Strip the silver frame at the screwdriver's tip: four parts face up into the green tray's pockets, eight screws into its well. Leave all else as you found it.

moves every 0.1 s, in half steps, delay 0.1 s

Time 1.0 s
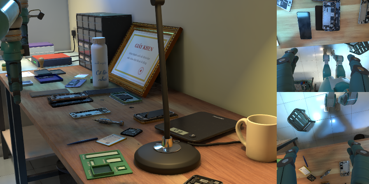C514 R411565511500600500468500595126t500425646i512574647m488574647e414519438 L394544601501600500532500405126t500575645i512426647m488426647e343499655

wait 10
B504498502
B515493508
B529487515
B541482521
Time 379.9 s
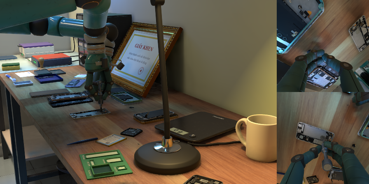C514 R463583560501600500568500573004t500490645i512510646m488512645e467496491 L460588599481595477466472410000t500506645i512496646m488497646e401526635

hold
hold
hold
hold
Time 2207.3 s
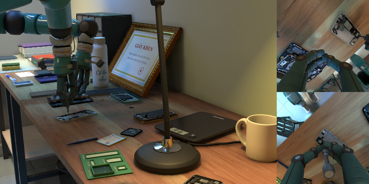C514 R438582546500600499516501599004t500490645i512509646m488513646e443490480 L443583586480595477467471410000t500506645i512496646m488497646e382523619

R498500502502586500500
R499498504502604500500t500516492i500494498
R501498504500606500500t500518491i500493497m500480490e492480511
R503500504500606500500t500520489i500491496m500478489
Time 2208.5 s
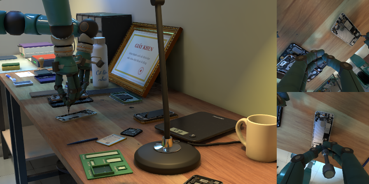C514 R439582547500600500573500432003t500491645i512509646m488513646e439481486 L443583586480595477467471410000t500506645i512496646m488497646e382523619

R500510498
R500512498t500518490i500492497m500479490
R500510498t500514493i500496498m500482492
R500506500
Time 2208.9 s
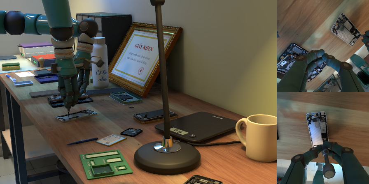C514 R439585547500600499559500419003t500490645i512509646m488513646e438481488 L443583586480595477467471410000t500506645i512496646m488497646e382523619

R500506500
hold
R500504500
Rt500517492i500493498m500481491
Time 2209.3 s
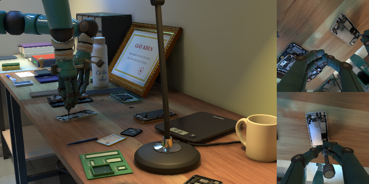C514 R439585547500600500559500419004t500490645i512509646m488513646e438481488 L442583586480595477467471410000t500506645i512496646m488497646e382523619

Rt500519490i500492497m500479490
Rt500521489i500490496m500477489
hold
hold
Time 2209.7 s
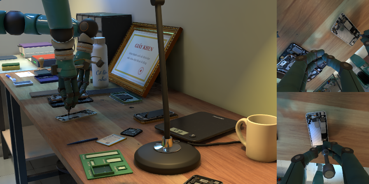C514 R439585547500600500559500419003t500491645i512509646m488513645e438481488 L442583586480595477467471410000t500506645i512496646m488497646e382523619

hold
hold
hold
hold
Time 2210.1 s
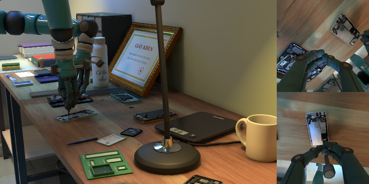C514 R439585547500600500559500419003t500491645i512509646m488513645e438481488 L442583586480595477467471410000t500506645i512496646m488497646e382523619

hold
hold
hold
hold
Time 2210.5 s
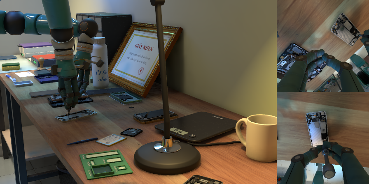C514 R439585547500600500559500419003t500491645i512509646m488513645e438481488 L442583586480595477467471410000t500506645i512496646m488497646e382523619

hold
R500498500
R500494500
Rt500518491i500492497m500479490
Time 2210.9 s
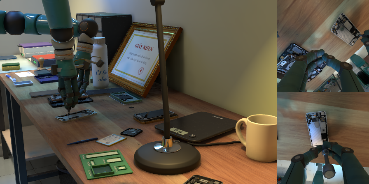C514 R439585547500600499559500419003t500491645i512509646m488513646e438481488 L443583586480595477467471410000t500506645i512496646m488497646e382523619

R498496500t500514493i500496498m500482492
R498500498
R500502500
R500504500
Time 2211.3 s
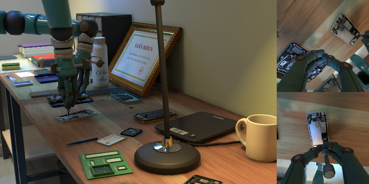C514 R439585547500600500559500419004t500490645i512509646m488513646e438481487 L443583586480595477467471410000t500506645i512496646m488497646e382523619

R500504500
R500504500
R500504500
R500504500
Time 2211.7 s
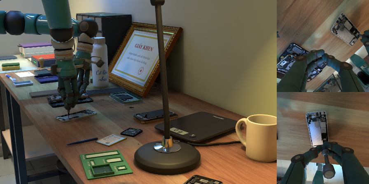C514 R439585547500600500559500419004t500490645i512509646m488513646e438481488 L443583586480595477467471410000t500506645i512496646m488497646e382523619

Rt500517492i500493498m500481491
Rt500519490i500492497m500479490
Rt500521489i500490496m500477489
hold
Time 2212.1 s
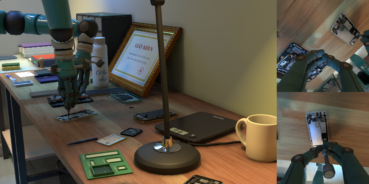C514 R439585547500600500559500419003t500491645i512509646m488513645e438481488 L442583586480595477467471410000t500506645i512496646m488497646e382523619

hold
hold
hold
hold
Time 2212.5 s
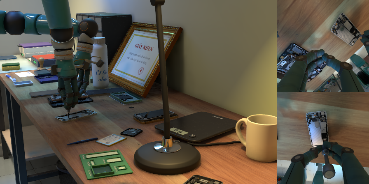C514 R439585547500600500559500419003t500491645i512509646m488513645e438481488 L442583586480595477467471410000t500506645i512496646m488497646e382523619

hold
hold
hold
hold
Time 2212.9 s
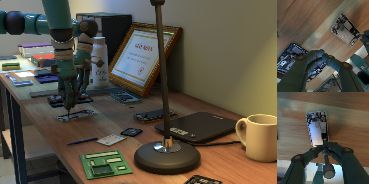C514 R439585547500600500559500419003t500491645i512509646m488513645e438481488 L442583586480595477467471410000t500506645i512496646m488497646e382523619

hold
R500504500500470500500
R498504500500438500500e505508495
R498504498500414500500
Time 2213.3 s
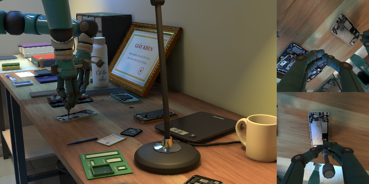C514 R439585547500600500570500429003t500491645i512509646m488513645e439482487 L442583586480595477467471410000t500506645i512496646m488497646e382523619

R496504499498400500500
R497504496498392500500e510520488
R497504496498392500500
R497504496498392500500
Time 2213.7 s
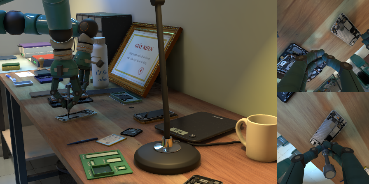C514 R438585547500600500600500504003t500491645i512509646m488513645e441486484 L442583586480595477467471410000t500506645i512496646m488497646e382523619

R497504496498392500500e507514491
R499504496500392500500
R499504496500392500500
R499504494498392500500e507516491
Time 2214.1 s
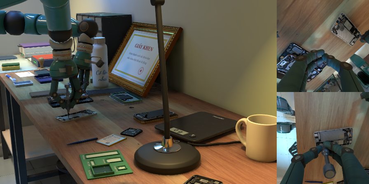C514 R438585547500600500568500574003t500491645i512509646m488513645e443489482 L442583586480595477467471410000t500506645i512496646m488497646e382523619

R499504494498392500500
R501504496498392500500e505512493
R501504496498400500500
R502504498500436500500
